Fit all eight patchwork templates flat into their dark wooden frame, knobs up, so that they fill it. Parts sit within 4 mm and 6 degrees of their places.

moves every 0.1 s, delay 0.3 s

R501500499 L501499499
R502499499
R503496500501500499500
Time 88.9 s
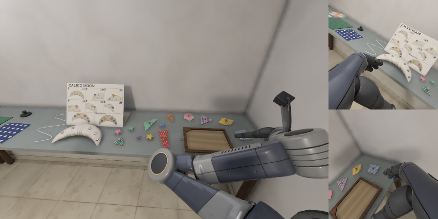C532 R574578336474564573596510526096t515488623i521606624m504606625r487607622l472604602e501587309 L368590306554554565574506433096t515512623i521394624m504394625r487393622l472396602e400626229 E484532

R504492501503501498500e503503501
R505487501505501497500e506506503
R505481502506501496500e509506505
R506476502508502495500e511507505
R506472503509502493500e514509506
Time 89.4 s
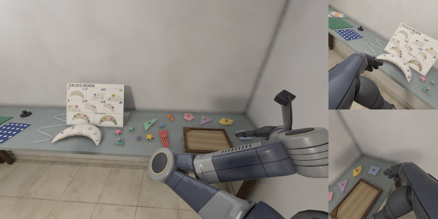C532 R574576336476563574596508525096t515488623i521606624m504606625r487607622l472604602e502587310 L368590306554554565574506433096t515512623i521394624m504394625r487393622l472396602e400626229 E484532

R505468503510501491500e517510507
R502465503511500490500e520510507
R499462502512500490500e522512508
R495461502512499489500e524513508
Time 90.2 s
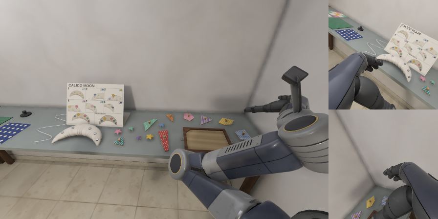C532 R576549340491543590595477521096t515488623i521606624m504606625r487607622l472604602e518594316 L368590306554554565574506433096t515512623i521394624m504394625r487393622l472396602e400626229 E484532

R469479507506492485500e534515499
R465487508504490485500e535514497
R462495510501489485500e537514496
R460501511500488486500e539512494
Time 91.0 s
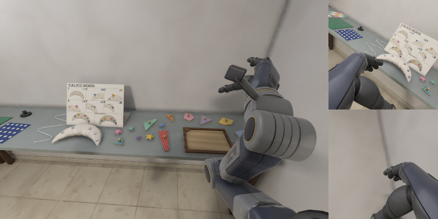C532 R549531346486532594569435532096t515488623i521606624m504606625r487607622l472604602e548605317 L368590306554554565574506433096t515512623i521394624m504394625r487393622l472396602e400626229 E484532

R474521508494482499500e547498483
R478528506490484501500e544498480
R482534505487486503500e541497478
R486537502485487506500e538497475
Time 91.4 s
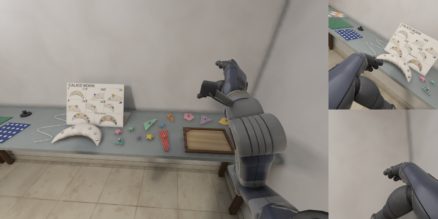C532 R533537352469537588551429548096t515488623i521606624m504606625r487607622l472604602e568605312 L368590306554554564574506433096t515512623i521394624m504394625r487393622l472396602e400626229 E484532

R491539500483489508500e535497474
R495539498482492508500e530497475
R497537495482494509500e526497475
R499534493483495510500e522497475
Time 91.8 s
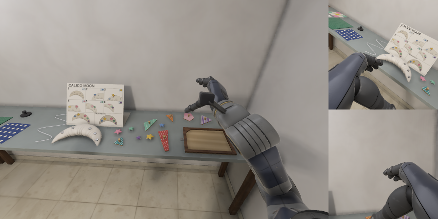C532 R523552354450551571541442570096t515488623i521606624m504606625r487607622l472604602e586604303 L368590306554554565574506433096t515512623i521394624m504394625r487393622l472396602e400626229 E484532

R501531493483497509500e521497478
R502527493485498509500e516496480
R502522493487499508500e513497483
R502518493489500507500e509498486
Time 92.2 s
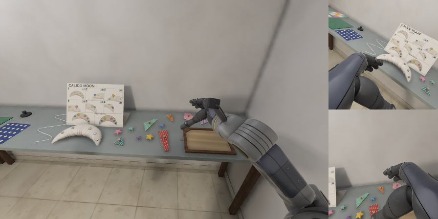C532 R520570352436559550539469587096t515488623i521606624m504606625r487607622l472604602e598604291 L368590306554554564574506433096t515512623i521394624m504394625r487393622l472396602e400626229 E484532

R502513494491500505500e507498489
R502509495494500504500e504498492
R502505497497500502500
hold
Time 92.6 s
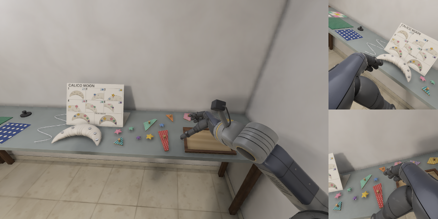C532 R521580348428559537540493591096t515488623i521606624m504606625r487607622l472604602e603602283 L368590306554554564574506433096t515512623i521394624m504394625r487393622l472396602e399625229 E484532

hold
R500499499500500500500
hold
hold
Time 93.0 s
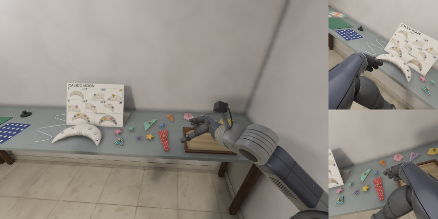C532 R521583347426559533540500591096t515488623i521606624m504606625r487607622l472604602e605603281 L368590306554554564574506433096t515512623i521394624m504394625r487393622l472396602e400626229 E484532

L501496500501500501500
L503488501502500503500e495496497
L506477502504501506500e489492493
L510468503506502508500e484487489
L516461504506503510500e480483485
L523459504507504511500e477478480
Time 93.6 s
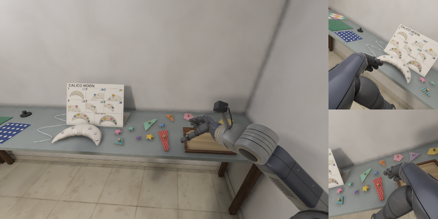C532 R521583347426559533540500591096t515488623i521606624m504606625r487607622l472604602e605602281 L368588307553555565574508433096t515512623i521394624m504394625r487393622l472396602e399625228 E484532

L531461504507505510500e476474475
L539468503505507509500e477469470
L545478502502509508500e479464466
L548491500499509505500e483462463
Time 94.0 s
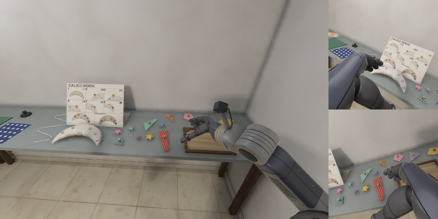C532 R521583347426559533540500591096t515488623i521606624m504606625r487607622l472604602e605603281 L375572309547556568569525432096t515512623i521394624m504394625r487393622l472396602e390617222 E484532

L547504497497509501500e489461461
L544515493494508497500e494460460
L539523490492506494500e498460462
L533527488491504492500e502461465
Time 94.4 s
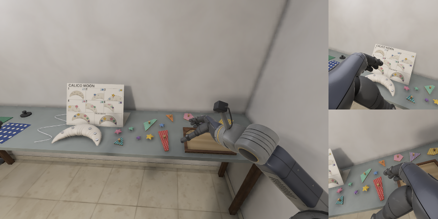C532 R521583347426559533540500591096t515488623i521606624m504606625r487607622l472604602e605602281 L393562311548560564556534425096t515512623i521394624m504394625r487393622l472396602e381602207 E484532

L526527486490502490500e506462469
L520525485490500490500e508467474
L515522486492499491500e508475480
L511517489494498492500e507482485
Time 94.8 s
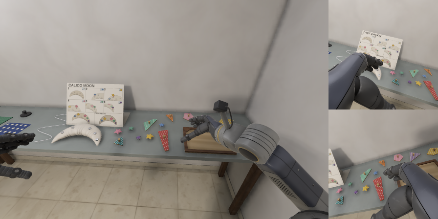C532 R521583347426559533540500591096t515488623i521606624m504606625r487607622l472604602e605602281 L411572307558562552551521417096t515512623i521394624m504394625r487393622l472396602e380583190 E484532

L507511493495498494500e504487491
L503505496e502491496
hold
hold
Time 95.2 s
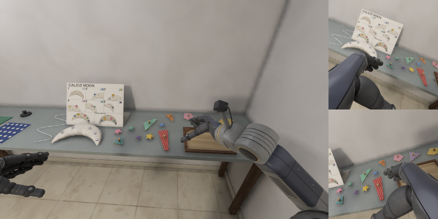C532 R521583347426559533540500591096t515488623i521606624m504606625r487607622l472604602e605602282 L418581301567559545554503416096t515512623i521394624m504394625r487393622l472396602e383572181 E484532

hold
hold
hold
L501499498
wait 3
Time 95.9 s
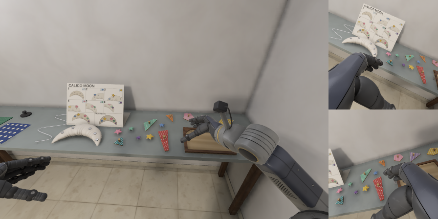C532 R521583347426559533540500591096t515488623i521606624m504606625r487607622l472604602e604602281 L419583300568559544555500416096t515512623i521394624m504394625r487393622l472396602e384570180 E484532

hold
Li498500500m500512501r500507501l500501501
Li496500500m500543488r500533498l502518507
Li495500500m501558464r502561474l505549500
L500499499m502542455r502554453l507562474
Li498500500m502518467r504529453l505542454
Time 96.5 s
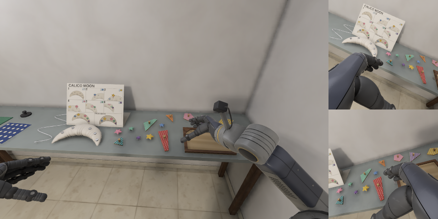C532 R521583347426559533540500591096t515488623i521606624m504606625r487607622l472604602e605602281 L419583300568559544555500416096t515512623i521394624m504397626r488395622l472396602e384570179 E484532

Lm501504486l503514460
Lm500502493r500501491l500500481
Lm500501495r500500495l501499494
Rm500499500 Lr500499496
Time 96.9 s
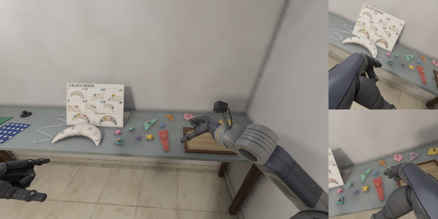C532 R521583347426559533540500591096t515488623i521606624m504606625r487607622l472604602e604602281 L419583300568559544555500416072t515512623i516396624m506455582r490460578l478462580e384570179 E484532

Ri498500500m500488501r500494501l500499501
Ri496500500m500457488r500467498l502482507
Ri495500500m501442464r502439474l505451500
Rm502458455r502446453l507438474
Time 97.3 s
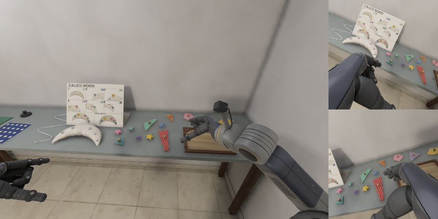C532 R521583347426559533540500591096t515488623i521606624m504606625r487607622l472604602e604602281 L419583300568559544555500416072t515512623i515394624m506457574r490460567l479461560e384570179 E484532

Ri498500500m502482467r504471453l505458454
Rm501496486r502495473l504485462
Rm500498493r500499489l500501482
Rr500500495l500501494
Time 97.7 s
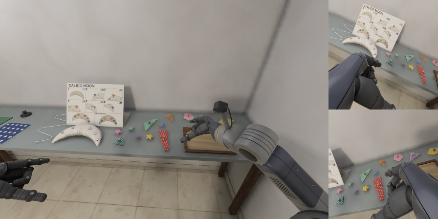C532 R521583347426559533540500591073t515488623i516604624m505548592r489546596l475553601e604602281 L419583300568559544555500416072t515512623i515394624m506457574r490460566l479461560e384570179 E484532

Rm500500497l500501497 E507504
E527516
Rl501500499 E551531
E563538
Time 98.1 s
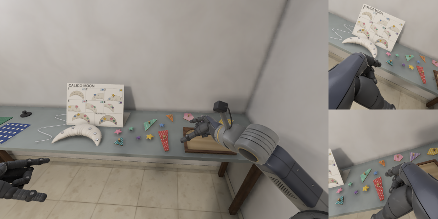C532 R521583347426559533540500591072t515488623i515606624m506543576r490540568l478539562e604602281 L419583300568559544555500416072t515512623i515394624m506457574r490460566l479461560e384570179 E484532

E552532
hold
hold
hold
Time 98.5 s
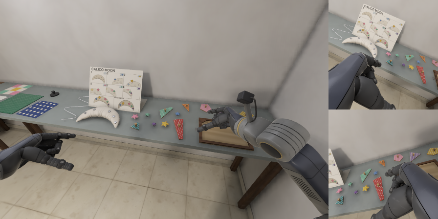C538 R541581343433559545555500583072t515488623i515606624m506544575r490540566l479539560e612600263 L433581313574559532540500408072t515512623i515394624m506457574r490460566l479461560e378568200 E494538

hold
hold
hold
R500500499t500501500i500499500
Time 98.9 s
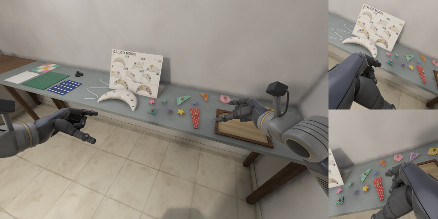C541 R553579338438559552564500577072t515488623i515606624m506544575r490540566l479539560e615599252 L442579320577559524530500405072t515512623i515394624m506457574r490460566l479461560e376566214 E500541

R495504498500501500500t500509502i500491502
R489509497499502499500t500512501i500488501
R479516496498503499500t500515501i500485501
R471523494498503499500t500511500i500488500e491506521
R468528493499503498500t500511500i500488500e488510520
R469532494499502498500t500512500i500488500e484515517
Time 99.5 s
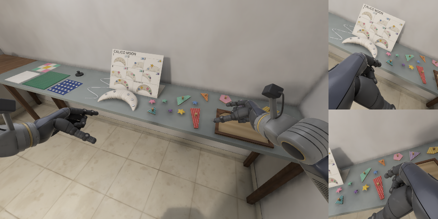C541 R551581338439559552565500576060t515496625i515597625m506544575r490540566l479539560e615599254 L442579320577559524530500405072t515512623i515394624m506457574r490460566l479461560e375566214 E500541

R477535495499502499500t500511500i500488500e484519504
R486534496499502499500t500510500i500489500e488518493
R493527497t500509500i500495500e493513489
R497518498t499500500i500499500e497507490
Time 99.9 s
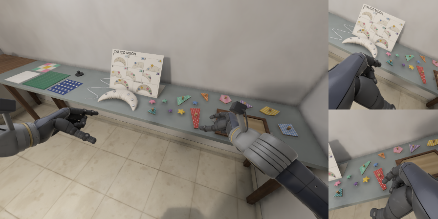C541 R538594335442562553568500573037t515511625i515580625m506544575r490540566l479539560e609604262 L442579320577559524530500405072t515512623i515394624m506457574r490460566l479461560e376566214 E500541

R500509499t500500499i500497499m500500499r500500499l500500499
Rt500503500i499497500m500500499
Rt501503500i500498500
Rt500502500m500500499r500501499l500500499
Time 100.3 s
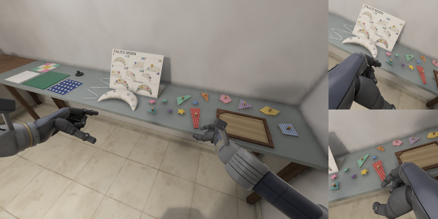C541 R533606335444563554569500572022t515521625i516572626m506544574r490540566l479539560e606610258 L442579320577559524530500405072t515512623i515394624m506457574r490460566l479461560e376566214 E500541

Rt500501500i500499500m500500501r500500501l500500501
Rt500502500i500498500m500500499r500500499l500500499
Ri499500500m500500501r500500501l500500501
R501499498
R501499498500501500500
hold
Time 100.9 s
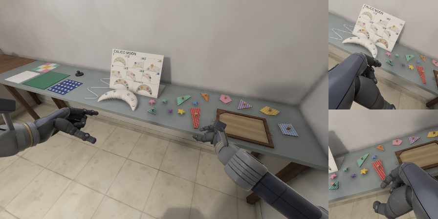C541 R533606335444563554569500572018t515524624i516568625m506543573r490540565l479539559e606610257 L442579320577559524530500405072t515512623i515394624m506457574r490460566l479461560e376566214 E500541

hold
hold
B501500498
B504501492
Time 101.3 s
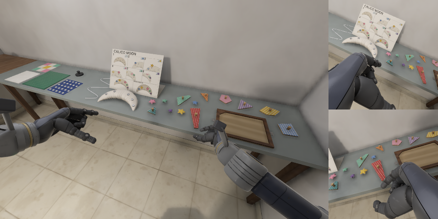C541 R533606334444563554570500572017t515524624i515569625m506543574r490540566l478539560e606610257 L442579320577559524530500405072t515512623i515394624m506457574r490460566l479461560e376566214 E500541

B508501483
B513501474
B518502466
B522502458
B525502451
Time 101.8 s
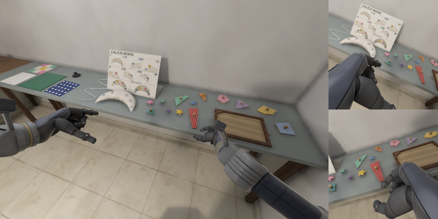C541 R534606335444563554570500572017t515524624i515569625m506543574r490540566l478539560e606611258 L442579320577559524530500405072t515512623i515394624m506457574r490460566l479461560e376566214 E500541

B528502444
B531503438
R501500500 B534503432
B536502428
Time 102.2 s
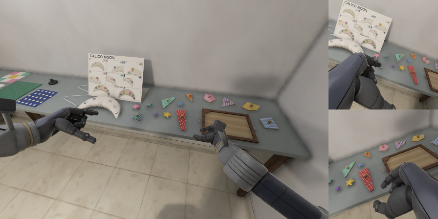C541 R534606335444563554570500572017t515524624i515569625m506543574r490540566l478539560e606611258 L442579320577559524530500405072t515512623i515394624m506457574r490460566l479461560e376566214 E500541

B538502424
B539502422
B540503420
B541503419
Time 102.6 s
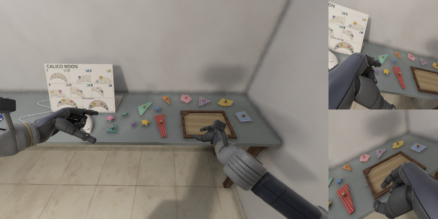C541 R534606335444563554570500572017t515524624i515569625m506543574r490540566l478539560e606610258 L442579320577559524530500405072t515512623i515394624m506457574r490460566l479461560e376566214 E500541

B541502420
B540502421
B538502423
B536502427
